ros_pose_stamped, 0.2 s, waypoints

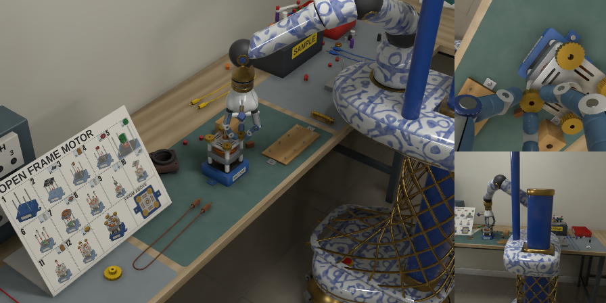R 289 475 138, 0 1 -100, 99 10 0, 23, tips 0 -18 146, 18 9 146, -16 10 146. Base. Camera -622 1701 1257, 49 -62 -61, -79 -62 0
pose: {position: {x: 0.2889, y: 0.4751, z: 0.1379}, orientation: {x: -0.669, y: -0.743, z: -0.003, w: 0.003}}
gripper: {position: 0.0227}
thumb: {thumb_x: 0.0000, thumb_y: -0.0183, thumb_z: 0.1464}
index: {index_x: 0.0183, index_y: 0.0093, index_z: 0.1464}
middle: {middle_x: -0.0163, middle_y: 0.0101, middle_z: 0.1463}
base: {forward: 0.0000, left: 0.0000, turn_left: 0.000}

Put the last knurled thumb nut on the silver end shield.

pose: {position: {x: 0.2897, y: 0.4760, z: 0.1455}, orientation: {x: -0.668, y: -0.744, z: -0.003, w: 0.003}}
gripper: {position: 0.0262}
thumb: {thumb_x: 0.0000, thumb_y: -0.0203, thumb_z: 0.1464}
index: {index_x: 0.0201, index_y: 0.0100, index_z: 0.1464}
middle: {middle_x: -0.0179, middle_y: 0.0108, middle_z: 0.1462}
base: {forward: 0.0000, left: 0.0001, turn_left: 0.000}
